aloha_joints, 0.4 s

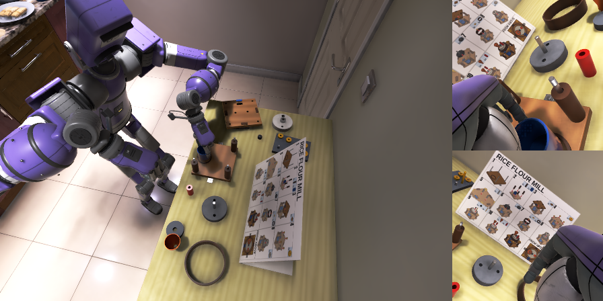R joints 152 68 -95 119 95 -76 35, 458 -215 1163, -1 0 -100, 94 34 -1, 18, tips 15 24 124, 15 70 125, 6 43 74, -10 40 66. L joints 93 43 -75 130 43 -81 60, 446 48 937, 0 0 -100, -92 40 0, 31, tips 15 -15 124, 15 -78 126, 6 -45 63, -10 -42 56. Torso joints 421. Base. Camera 806 -394 1786, -27 48 -83, 86 51 1
[1.626, 0.747, -1.311, 2.273, 0.759, -1.412, 1.054, 0.33, 0.015, -0.015, 0.124, 0.015, -0.078, 0.126, 0.006, -0.045, 0.063, -0.010, -0.042, 0.056, 2.650, 1.184, -1.661, 2.085, 1.653, -1.334, 0.603, 0.19, 0.015, 0.024, 0.124, 0.015, 0.070, 0.125, 0.006, 0.043, 0.074, -0.010, 0.040, 0.066, 0.421, 0.000, 0.000, 0.000]

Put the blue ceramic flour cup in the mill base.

[1.611, 0.747, -1.319, 2.268, 0.738, -1.401, 1.054, 0.17, 0.016, -0.026, 0.123, 0.016, -0.068, 0.124, 0.006, -0.045, 0.063, -0.010, -0.042, 0.057, 2.650, 1.184, -1.661, 2.085, 1.653, -1.334, 0.603, 0.18, 0.015, 0.024, 0.124, 0.015, 0.070, 0.125, 0.006, 0.043, 0.074, -0.010, 0.040, 0.065, 0.421, 0.000, 0.000, 0.000]
